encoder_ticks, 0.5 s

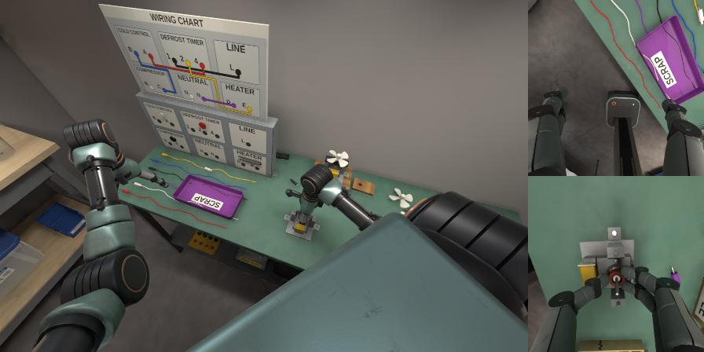R joints -14 31 115 29 -96 63, 351 -353 919, 2 -2 -100, 64 -77 3, 14, tips 0 -17 145, 12 14 146, -12 15 146. L joints 46 -15 65 -11 -112 97, 618 116 1078, 0 0 -100, 0 -100 0, 126, tips 0 75 145, 12 -74 147, -12 -74 147. Torso joints 867. Base. Camera 118 -40 1621, 53 -31 -79, -51 -86 0
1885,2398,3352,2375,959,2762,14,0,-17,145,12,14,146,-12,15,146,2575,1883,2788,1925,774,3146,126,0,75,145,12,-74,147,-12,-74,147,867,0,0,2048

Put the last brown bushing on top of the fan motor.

1886,2398,3352,2375,959,2762,21,0,-21,146,12,19,146,-12,18,146,2575,1883,2788,1925,774,3146,126,0,75,145,12,-74,147,-12,-74,147,867,0,0,2048
